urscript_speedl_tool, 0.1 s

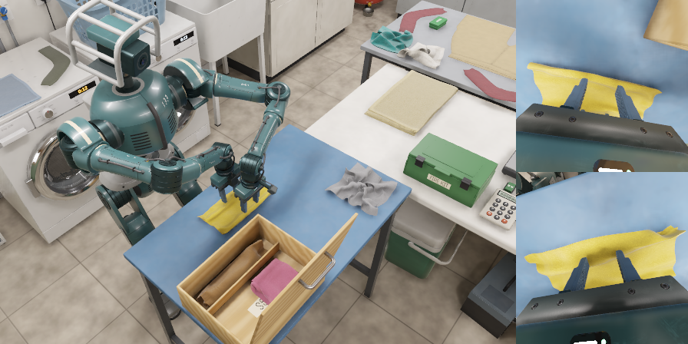R -148 1251 1105, 6 100 -5, 68 0 73, 50. L -73 1233 1042, -6 100 5, -67 -1 -75, 51. Base. Camera 2084, -3 72 70, 100 4 0

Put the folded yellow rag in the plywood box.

speedl(in_tool([0.038, -0.004, 0.031, 0.00, 0.00, 0.00]), a=5) # right
rq_move(138) # right
speedl(in_tool([-0.027, -0.006, 0.044, 0.00, 0.00, 0.00]), a=5) # left
rq_move(137) # left
set_base([0.000, 0.000, 0.00])
